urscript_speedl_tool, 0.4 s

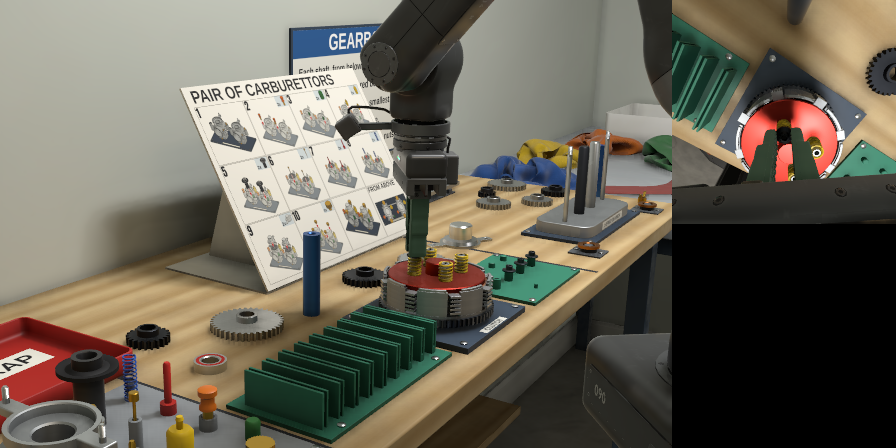R 101 302 1047, 0 100 0, -8 0 100, 14. Base. Camera 394, 0 26 97, 100 -1 0

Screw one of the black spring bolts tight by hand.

speedl(in_tool([0.001, 0.001, 0.002, 0.00, 0.00, -2.23]), a=5)
rq_move(223)
set_base([0.000, 0.000, 0.000])
